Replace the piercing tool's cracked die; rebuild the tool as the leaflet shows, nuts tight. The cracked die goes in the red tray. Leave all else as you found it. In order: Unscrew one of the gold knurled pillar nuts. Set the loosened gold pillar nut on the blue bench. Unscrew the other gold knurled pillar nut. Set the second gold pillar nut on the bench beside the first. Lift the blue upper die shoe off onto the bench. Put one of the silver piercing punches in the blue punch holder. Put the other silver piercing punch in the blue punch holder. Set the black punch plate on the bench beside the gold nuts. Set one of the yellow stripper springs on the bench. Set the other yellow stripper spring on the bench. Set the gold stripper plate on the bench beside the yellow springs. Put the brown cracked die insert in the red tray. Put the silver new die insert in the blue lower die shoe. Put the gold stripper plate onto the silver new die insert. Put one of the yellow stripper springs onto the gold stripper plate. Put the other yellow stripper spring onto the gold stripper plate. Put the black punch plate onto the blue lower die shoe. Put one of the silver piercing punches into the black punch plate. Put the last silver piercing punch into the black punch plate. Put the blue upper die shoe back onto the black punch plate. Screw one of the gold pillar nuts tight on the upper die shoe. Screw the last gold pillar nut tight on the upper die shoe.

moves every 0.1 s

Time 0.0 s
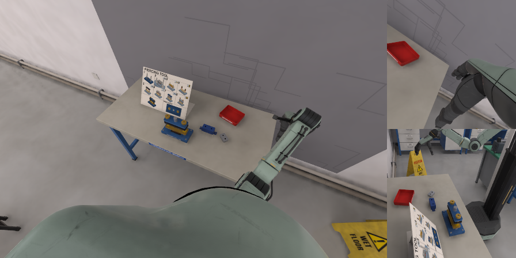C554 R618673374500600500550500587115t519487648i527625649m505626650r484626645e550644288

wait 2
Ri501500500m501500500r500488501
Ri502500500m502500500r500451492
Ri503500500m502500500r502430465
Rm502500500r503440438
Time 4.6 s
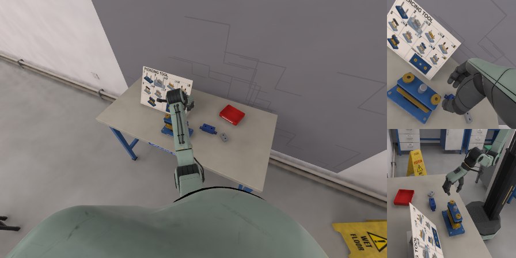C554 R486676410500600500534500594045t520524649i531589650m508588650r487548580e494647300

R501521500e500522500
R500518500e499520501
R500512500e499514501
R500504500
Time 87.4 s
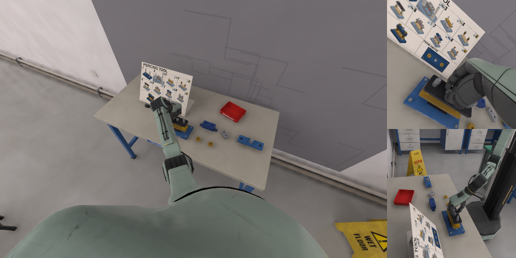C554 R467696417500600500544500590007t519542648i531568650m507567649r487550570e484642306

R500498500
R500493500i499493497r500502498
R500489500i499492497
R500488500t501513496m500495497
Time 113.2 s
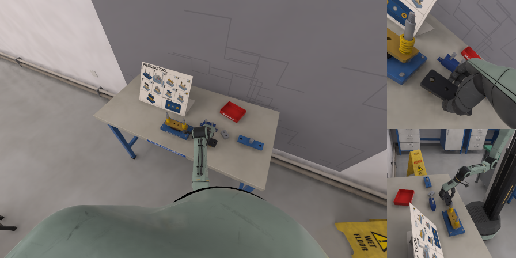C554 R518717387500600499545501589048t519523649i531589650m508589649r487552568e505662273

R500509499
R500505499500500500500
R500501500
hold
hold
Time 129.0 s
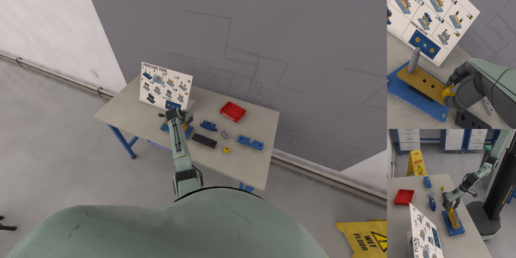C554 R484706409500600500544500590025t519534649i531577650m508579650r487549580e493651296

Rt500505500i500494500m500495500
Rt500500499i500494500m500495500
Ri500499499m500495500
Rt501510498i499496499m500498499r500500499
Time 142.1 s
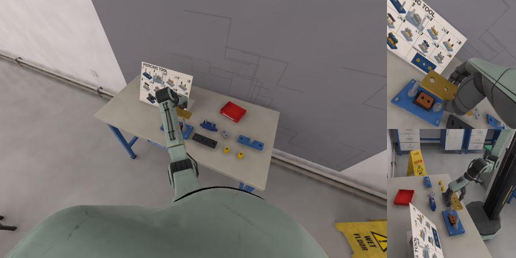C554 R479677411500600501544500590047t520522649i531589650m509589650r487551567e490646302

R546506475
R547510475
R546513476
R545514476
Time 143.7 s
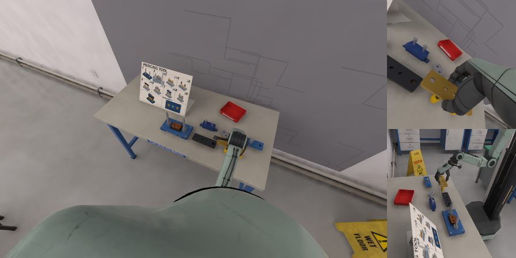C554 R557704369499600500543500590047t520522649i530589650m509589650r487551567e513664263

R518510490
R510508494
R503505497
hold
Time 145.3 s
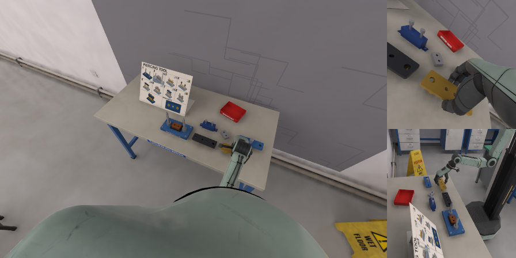C554 R562716366499600499543501590047t520522649i530589650m509589650r487551567e514664261

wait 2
R500500500t501519496i499490498m499491497
Rt500501500i500500501m500499500
Rt500499500i500501500m500501500
Ri500501500
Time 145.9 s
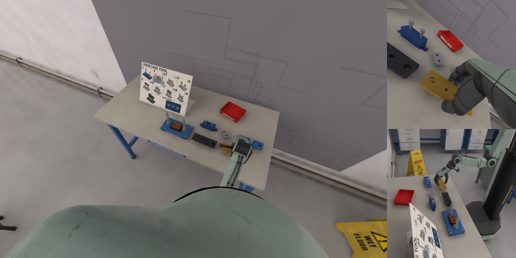C554 R562716366499600500543501590052t520519649i531590651m508590650r487551567e514664261

Rm500501500
Rt500500499i500501500m500501500
R500495499t500496500i500505500m500505500r500500501
R500488500t500493500i500509499m500509500r500498506
R499477501t500493500i500509499m500509500r500497508
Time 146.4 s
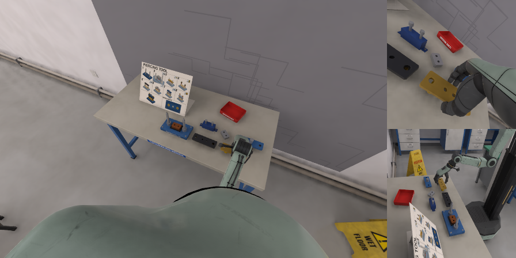C554 R562713366499600499543501590060t520516649i531595650m508596650r487550569e514664261

R497467502t500496500i500504500m500504500r500497508
R489461505t500499500i500501500r500500506
R481459510r500501504
R473463515t500501500r500501503
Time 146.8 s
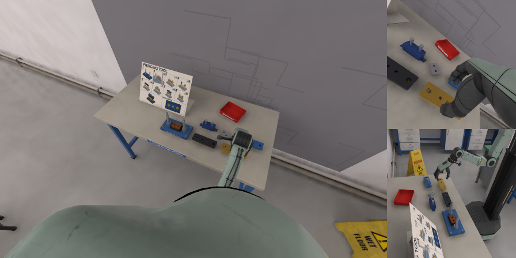C554 R559699368499600500543500590068t519512649i531599650m509600650r487548577e514664265

R466468519
R461473521
R458478522
R457482522
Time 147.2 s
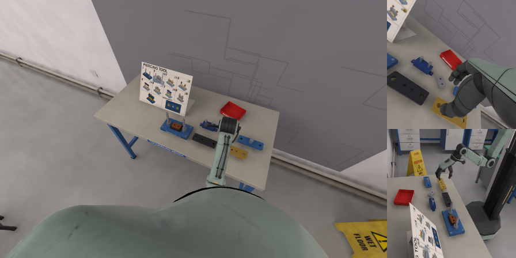C554 R544686376500600500543501590068t519513649i531599650m509600650r487549580e512662272

R456484523
R456486524
R456487524
R456489523
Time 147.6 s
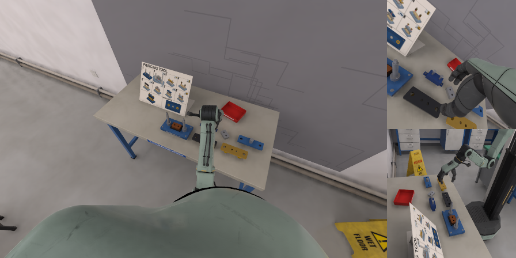C554 R522678388500600499543501590068t519513649i531599650m509600650r487549580e507659282

R455490524501500500500
R455493524
R455496524
R454500524
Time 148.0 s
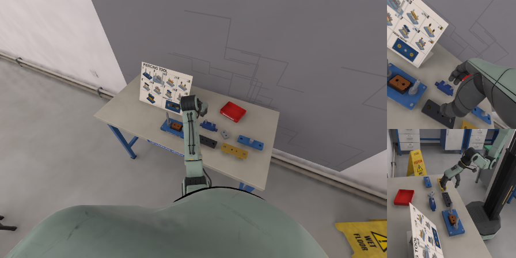C554 R502675399500600500543500590068t519513649i531599650m508600650r487549580e500654292

R455505524
R457511523
R458517522
R463526520
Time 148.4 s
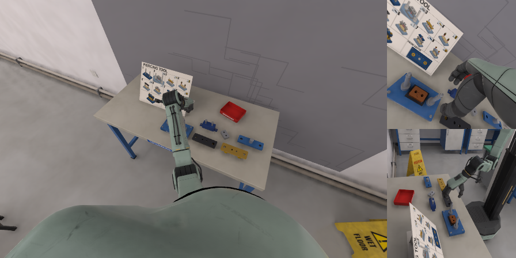C554 R482680410500600499543501590068t519513649i531599650m509600650r487549580e491648301

R468534517501500500500
R476541512
R483545508
R491545505
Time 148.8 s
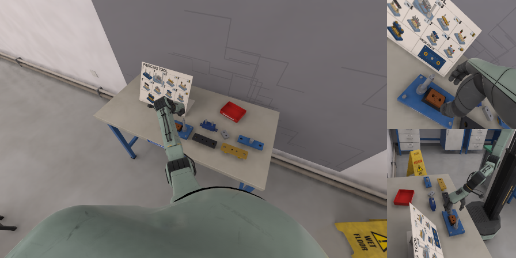C554 R471697416501600499543501590067t519513649i531599650m509600650r487549580e486644305

R496541503
R499536500
R501530499
R501520500
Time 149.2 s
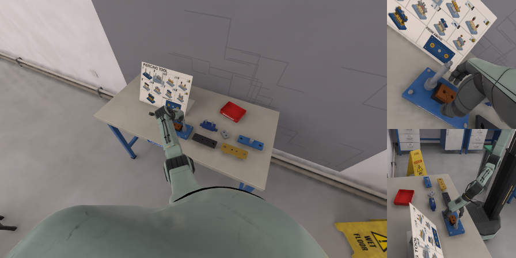C554 R469713416500600499543500590067t519513649i531599650m509600650r487549580e485642306

R501512500
hold
R501502500
hold
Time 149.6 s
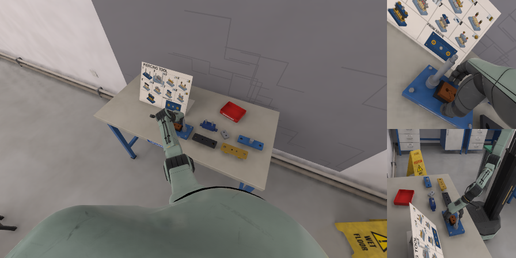C554 R469717417500600500543500590067t519513649i531599650m509600650r487549580e485642307

hold
Rt500502500i500498500m500498500
Rt500505500i500495500m500495500
Rt500505500i500495500m500495500
Rt500505500i500495500m500495500
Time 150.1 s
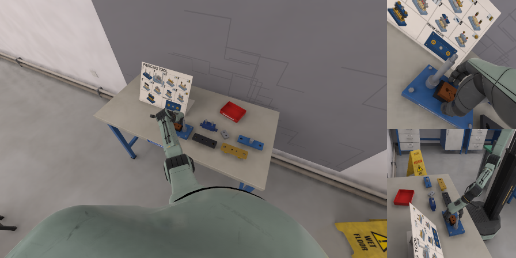C554 R469717417500600500543500590060t520517649i531595650m508596650r487549580e485642307

Rt500504500i500495500m500495500
Rt500504500i500495500m500495500
Rt500504500i500495500m500495500
Rt500504500i500495500m500495500
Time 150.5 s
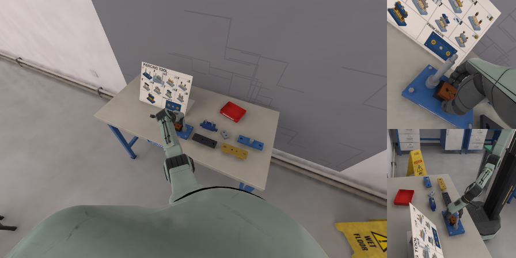C554 R469717417500600500543500590049t520521649i531590650m508590650r487549580e485642307

Rt500504500i500495500m500495500
Rt500504500i500495500m500495500
Rt500504500i500495500m500499500
R500500499t500504500i500495500
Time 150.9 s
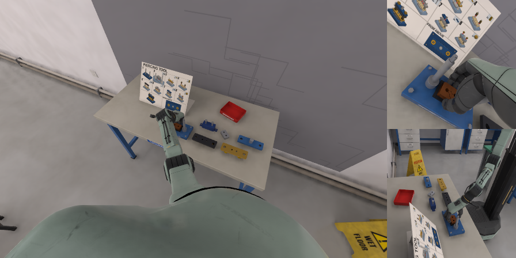C554 R469717417500600500543500590040t520526649i531584650m508586650r487549580e485642307

Rt500504500i501500500
Rt500510498i499495499m499493498r500500499
Rt501521495i498489497m499487496r500500496
Rt502530491i498483495m499484495
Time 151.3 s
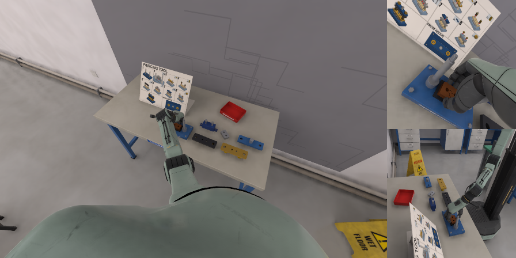C554 R469717417500600500543500590035t520529648i530583650m508583649r487549577e485642307

R500500500m500486495r500500496
Rt503530491i498482495m500485495r500500497
Rr500500497
Rr500500497
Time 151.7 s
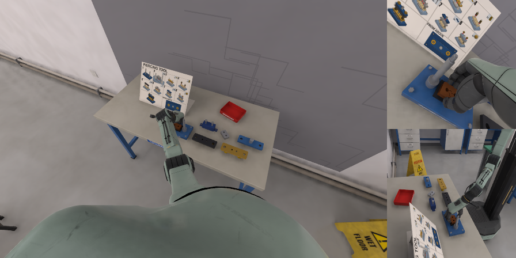C554 R469717417500600500543500590034t520529648i531582650m508583649r487549574e485642307

Rr500501497
R500499500
R500494500r500501497
R500487500
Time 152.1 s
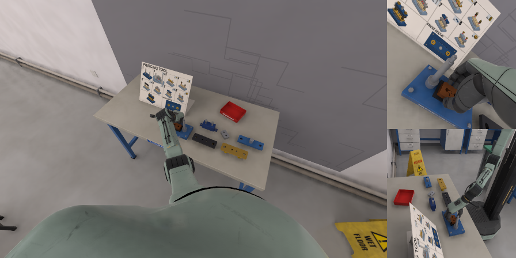C554 R469715416500600500543500590034t520529649i530582650m508582649r487550570e485642306

R500475500
R500465500m499486495r500501498
R501455500500501500500
R503449500500502500500
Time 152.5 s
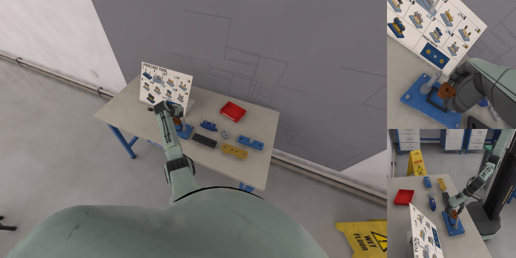C554 R470699416500600501544500590034t520529649i530582650m508582650r487551567e485644305

R507447500500502500500
R511448499499503500500
R516449498499503500500
R522451498499503500500
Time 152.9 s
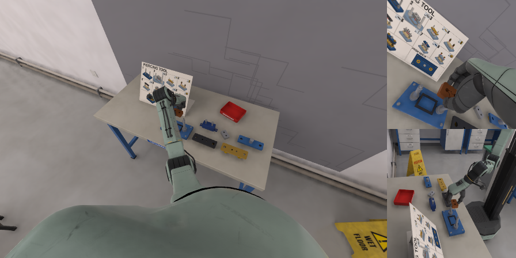C554 R475677416500600501548500588034t520529649i530582650m508582650r487551567e486643306

R529455497499504500500
R534459497500504499500
R540464497500504499500
R544469496499504500500
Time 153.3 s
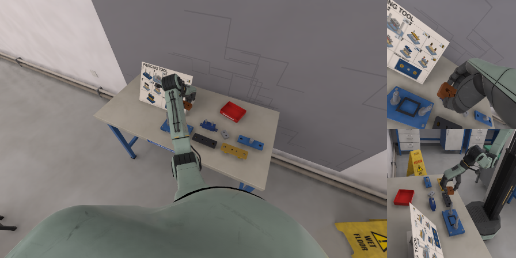C554 R488662414500600501552499585034t520529649i530582650m508582650r487551567e491641309

R547475495499504500500
R549480495499504500500
R550485494500505499500
R551488494500505499500
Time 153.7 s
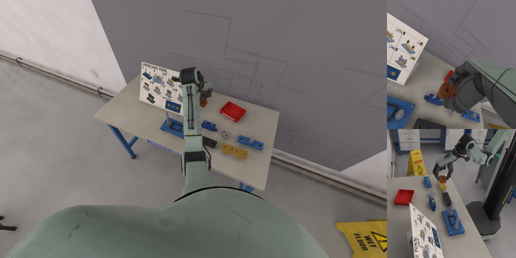C554 R512653411500600500559500581034t520529649i530582650m508582649r487551567e500641311

R551492494499505500500
R551494495500505500500
R552497495500505499500
R552499494500505499500
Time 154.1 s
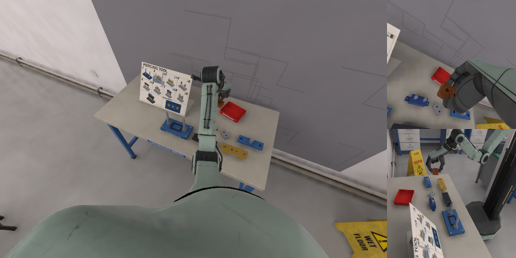C554 R536652409500600500565500576034t520529649i530582650m508582649r487551567e510640311

R551501494500505500500
R551504494500505500500
R551507494500505499500
R550510494500504499500
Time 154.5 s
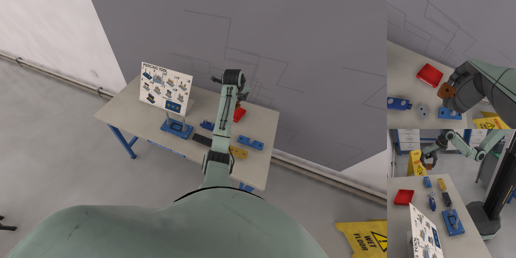C554 R558655406500600499570501571034t520529649i530582650m508582649r487551567e520640310

R548514495501504499500
R547517495501505500500
R544523495500505500500
R541528495500504499500
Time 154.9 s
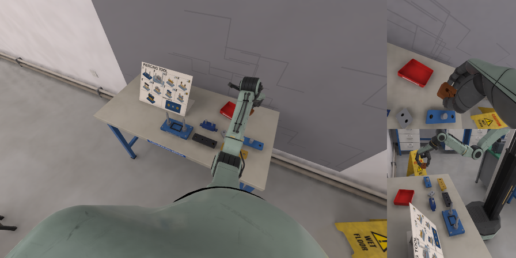C554 R579664404499600499575501567034t520529649i530582650m508582649r487551567e529639307

R536534495501504499500
R532538496501504499500
R525542497501503499500
R519544498501503499500
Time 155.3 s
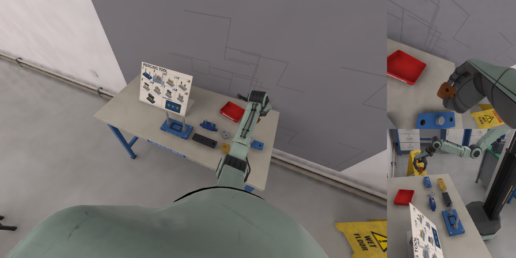C554 R592682402499600500578501563034t520529649i530582650m508582649r487551567e534640304

R513544498500503499500
R508540499500502499500
R503530499501502499500
R500520500
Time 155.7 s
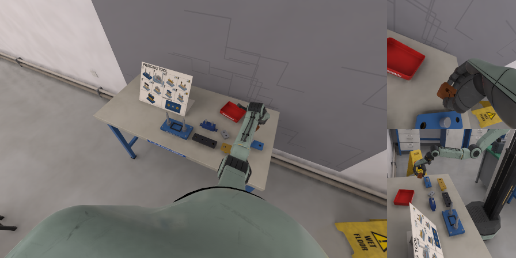C554 R596698402500600500580500560034t520529649i530582650m508582649r487551567e535640303

R499517500
R500516500
R500509500500501500500
hold
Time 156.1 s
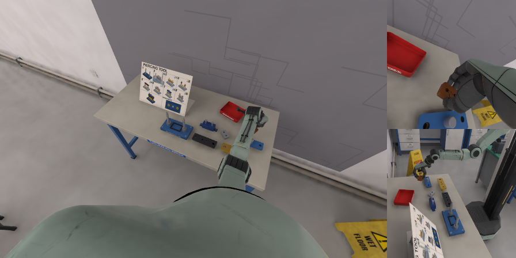C554 R596704402500600500581500559034t520529649i530582650m508582649r487551567e535640304

hold
hold
hold
hold
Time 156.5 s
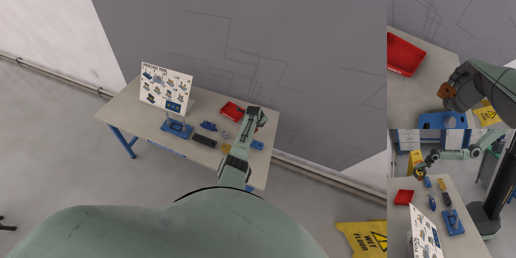C554 R596704402500600500581500559034t520529649i530582650m508582649r487551567e535640304

B503500503
B513500510
B527500520
R500501503 B539501530
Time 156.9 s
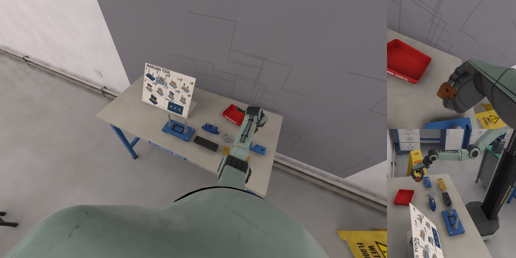C554 R596703403500600500581499559034t520529649i530582650m508582649r487551567e536640303

B546502537
B549502538
R499498500 B549502536
B544501532
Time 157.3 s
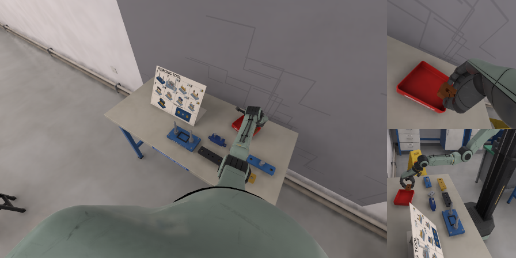C554 R596704402500600500580500559034t520529649i530582650m508582649r487551567e535640301

B534501525
B522500517
R500497497
hold
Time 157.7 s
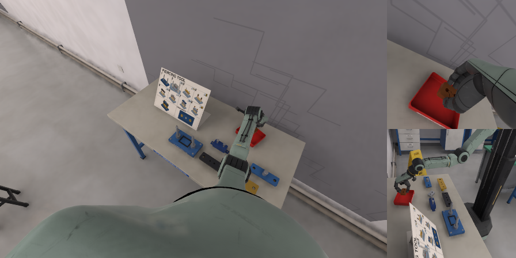C554 R596705401500600499581500559034t520529649i530582650m508582649r487551567e535640303

R499495496
hold
hold
hold
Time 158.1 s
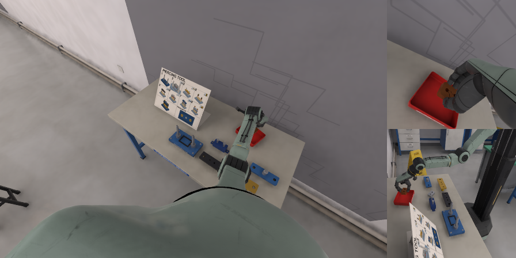C554 R596704402500600500581500559034t520529649i530582650m508582649r487551567e535640303

hold
hold
R499503499
R500511501499499499500
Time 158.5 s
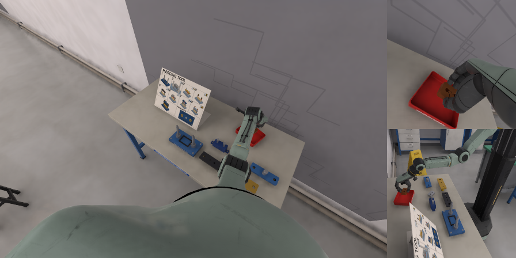C554 R596706402500600500580500560034t520529649i530582650m508582649r487551567e535640304

R500521502
R500526502499499499500
R499526500
R499521499
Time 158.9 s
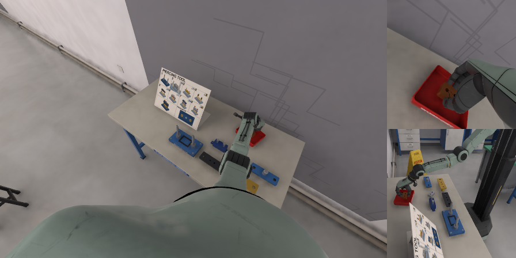C554 R596716402501600498580500561034t520529649i530582650m508582649r487551567e536637307

R499515500
R500510500
R500503500
hold
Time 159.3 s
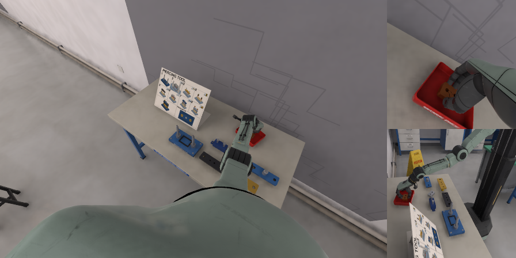C554 R596721402501600498580500561034t520529649i530582650m508582649r487551567e537635309

hold
hold
R500500500t502524493i499488497m500490497r500501500
Rt500508498i500496499m500497499r500501500
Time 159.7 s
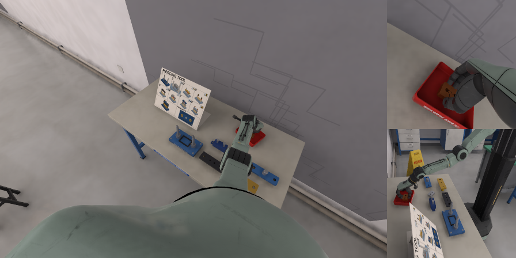C554 R596721402501600498580500561034t520529649i530582650m508582650r487552567e537635309

Rt500499500i500501500m500501500r500499500
Rr500499500
Ri500501500
R500499500t500500499m500501500
R500495500t500498500i500503500m500503500
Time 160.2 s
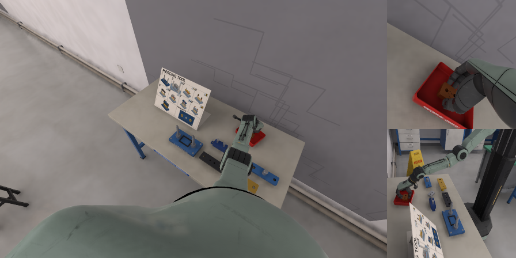C554 R596721402501600498580500561039t519526649i530584650m508584650r487551567e537635309

R500489500t500494500i500507500m500507500r500499504
R499481498t500494500r500499506
R498476496500501500500t500497500i500504500r500497508
R493477489500504500500m500501500r500499507
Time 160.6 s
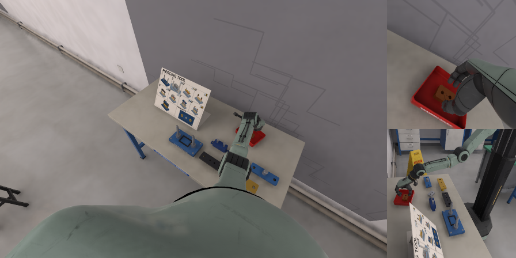C554 R596713402502600499580500560051t519521648i530590650m508591650r487549573e535639305

R488482481500506500500r500499506
R482488472500508501500
R478493466500510501500r500500502
R476498461499512500500
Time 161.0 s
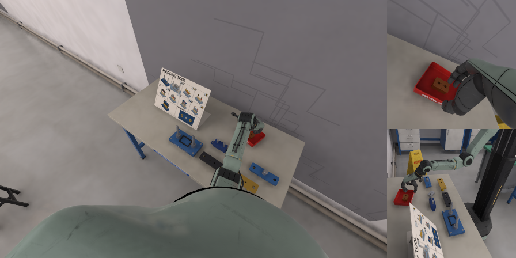C554 R588707391501600500587499550050t519521649i530591650m508591650r487548579e527650293

R474501458499513500500
R473503458500514501500
R473503458499514501500
R475503460499513501500
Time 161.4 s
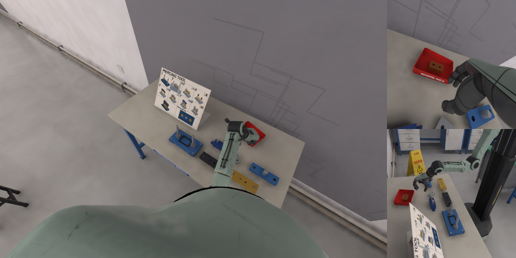C554 R576707372501600500595499531050t519521649i530591650m508591650r487548579e518659279

R477503464499511501500
R481504469499508501500
R485506476499505500500
R491508485499504500500
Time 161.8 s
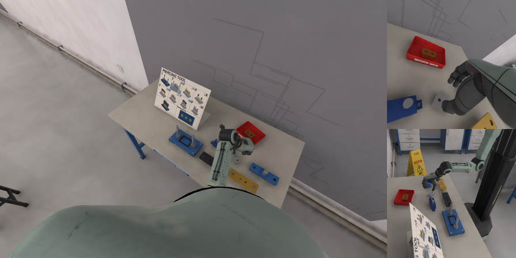C554 R567708359501600501598499519050t519521649i530591650m508591650r487548579e512663267

R495509493
R498506497
hold
R500500500
hold
Rt500499500i500501500m500501500
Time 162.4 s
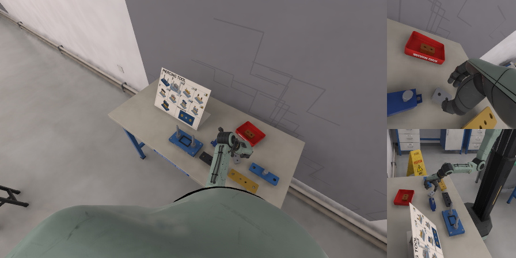C554 R566711357500600500599500517050t519521649i530591650m508591650r487548579e511664266

R500503501t500497500i500503500m500503500
R500507501
R499512501
R499518501
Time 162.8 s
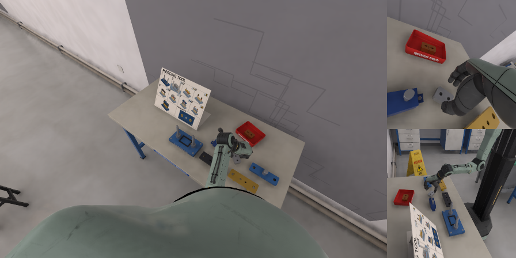C554 R566714357500600500599500517056t519519649i530593650m508594650r487548579e511664266

R500519500
R500517500
R500513500
R500508499
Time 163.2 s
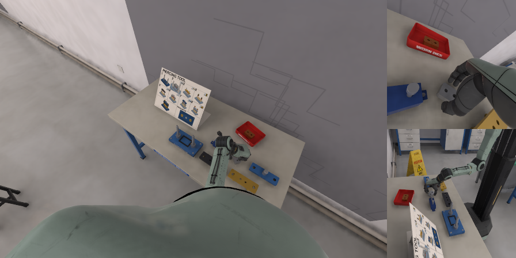C554 R566722357500600500599500517056t519519649i530593650m508594650r487548579e511664266

R500504500
hold
R500500500
hold
Rt500502500m500499500
Rt500505500i500496500m500496500
